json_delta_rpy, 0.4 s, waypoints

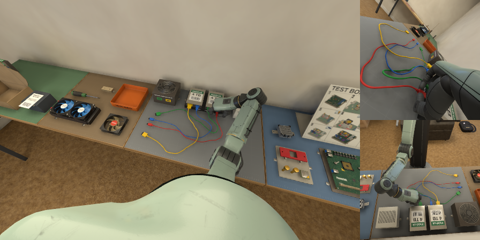R 695 42 37, 18 13 -98, -12 99 11, 2, tips 21 40 129, 24 69 131, 8 54 75, -14 52 67. Base. Head 23 54. Camera 98 28 743, 55 23 -81, 39 -92 0

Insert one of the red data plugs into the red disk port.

{"arm": {"position": {"x": 8.3, "y": 2.2, "z": -1.5}, "rotation": {"roll": 0.0, "pitch": 0.0, "yaw": -3.9}, "grip": 0.00, "thumb": {"thumb_x": 1.3, "thumb_y": 7.6, "thumb_z": -3.1}, "index": {"index_x": 1.3, "index_y": -8.2, "index_z": -4.8}, "middle": {"middle_x": 0.0, "middle_y": -0.1, "middle_z": 0.0}, "ring": {"ring_x": 0.0, "ring_y": 0.0, "ring_z": 0.1}}, "base": {"forward": 0.2, "left": 0.0, "turn_left": 0.0}}
